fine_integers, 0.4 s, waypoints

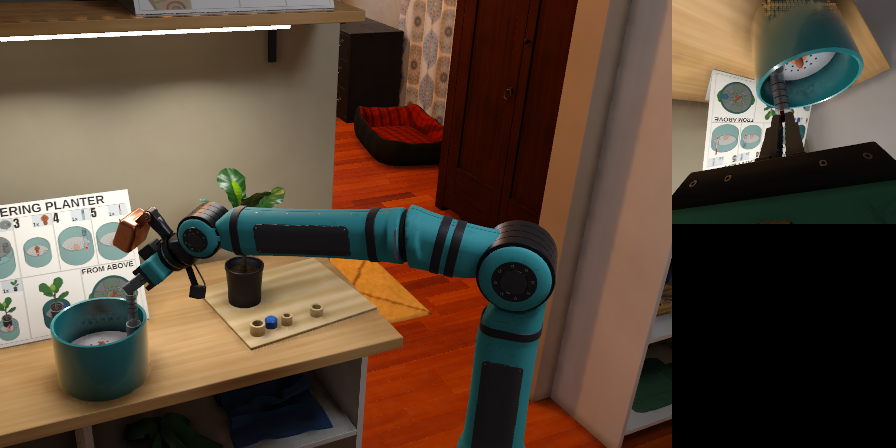R 714 270 1045, 68 28 -68, -38 92 0, 6. Camera -365 990 1779, 57 -71 -42, -77 -64 4
71442,26957,104518,-4531,22760,1967,577

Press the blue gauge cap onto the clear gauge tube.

71370,26965,104552,-4529,22763,1966,5064
